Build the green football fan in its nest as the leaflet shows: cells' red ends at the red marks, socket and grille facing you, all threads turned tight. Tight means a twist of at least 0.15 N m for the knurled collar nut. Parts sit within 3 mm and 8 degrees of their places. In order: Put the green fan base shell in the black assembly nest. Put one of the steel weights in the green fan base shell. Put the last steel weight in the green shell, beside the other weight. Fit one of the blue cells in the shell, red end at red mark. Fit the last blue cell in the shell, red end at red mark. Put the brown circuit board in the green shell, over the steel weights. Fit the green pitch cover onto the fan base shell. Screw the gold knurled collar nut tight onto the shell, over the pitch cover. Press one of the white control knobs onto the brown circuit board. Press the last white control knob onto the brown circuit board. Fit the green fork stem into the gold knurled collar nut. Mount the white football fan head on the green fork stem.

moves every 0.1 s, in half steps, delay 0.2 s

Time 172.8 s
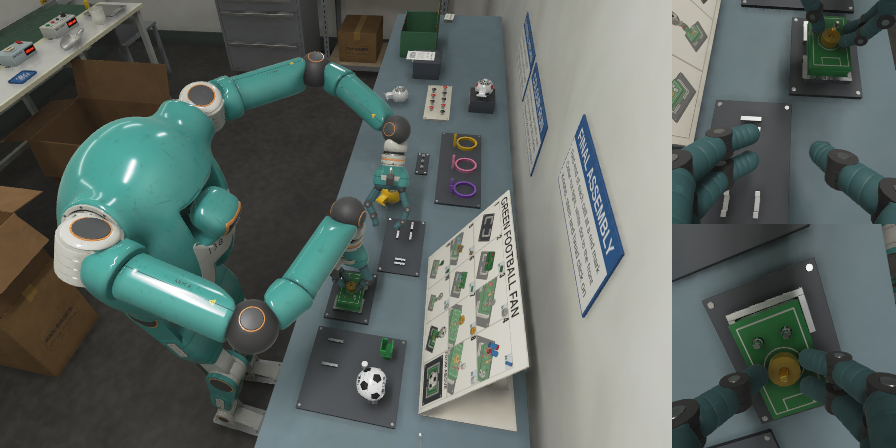C546 R497719411500600500409500540024t500479645i512520646m488520647e454667351 L521707451488582443402500521037t500528645i512474647m488473647e477644536

R500512500500438500500
R500508500
hold
hold
Rt500505500i500495500m500495500
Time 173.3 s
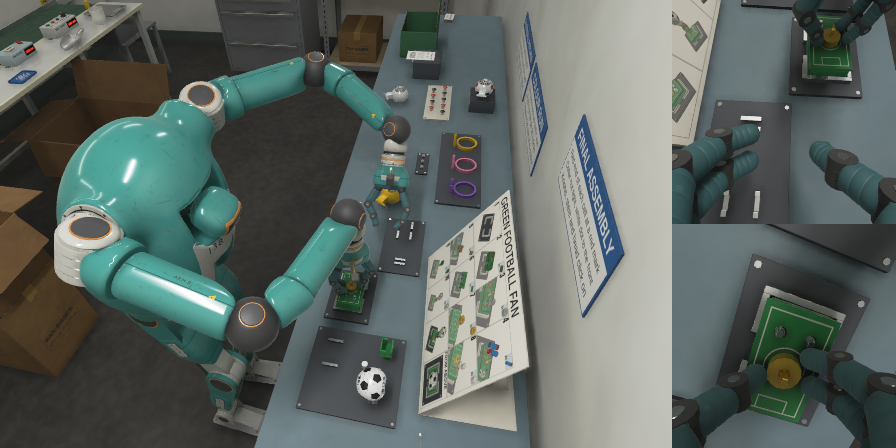C546 R497721412500600500401500483024t500478646i512520647m488520647e454665351 L521707451488582443402500521037t500528645i512474647m488473647e477644536

R500504498
Rt500505500i500495500m500495500
Rt500499500i500495500m500499500
Rt500513494i500490496m500490496
Rt500527487i500481491m500480491
Rt500536478i500474486m500473486
Rt500534480i500475487m500474487
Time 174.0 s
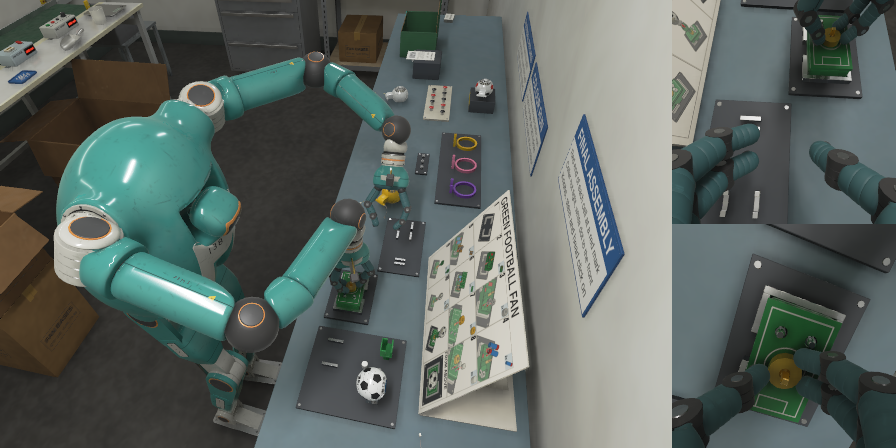C546 R497721411500600500401500483017t500482645i512515646m488516646e454665350 L521707451488582443402500521037t500528645i512474647m488473647e477644536

hold
R498502500
R498502500500506500500
R498502500500520500500
R498502499500528500500
R498502500500532500500
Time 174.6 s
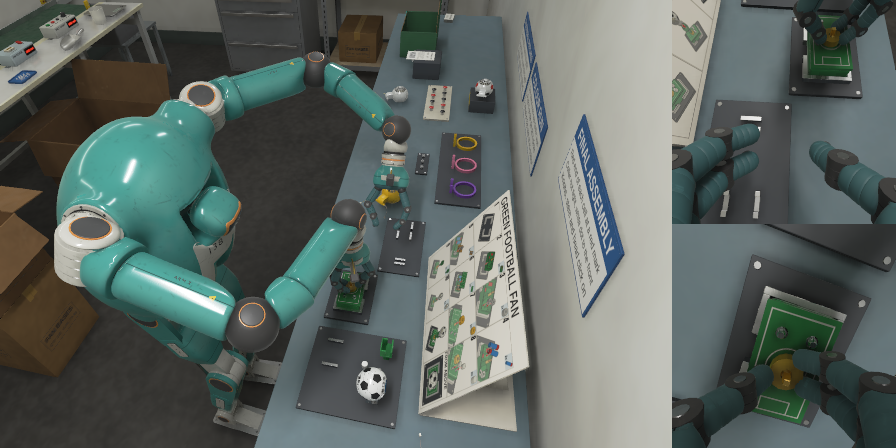C546 R497721411500600500401500486014t500484644i512514646m488515646e454665351 L521707451488582443402500521037t500528645i512474647m488473647e477644536

R498502500500534500500
R498502500500534500500
R500500500500498500500
hold
hold
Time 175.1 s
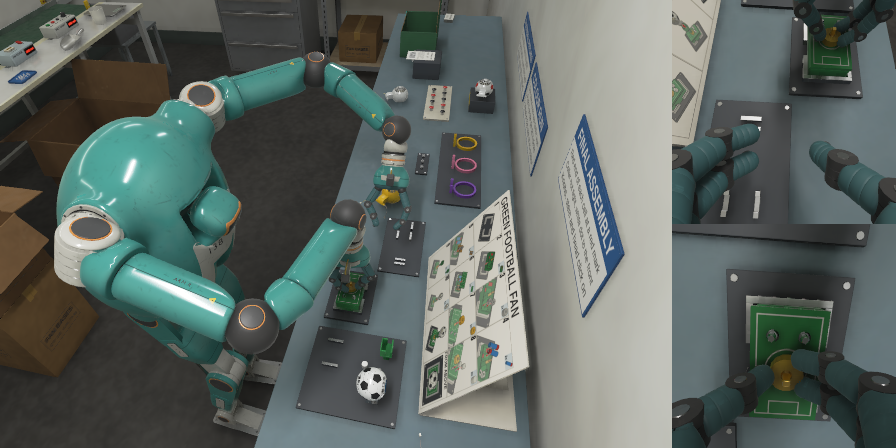C546 R497721411500600500401500514013t500484644i512513645m488515645e454666350 L521707451488582443402500521037t500528645i512474647m488473647e477644536

hold
hold
R496498501500512500500
R496498501500520500500
R497498503500524502500
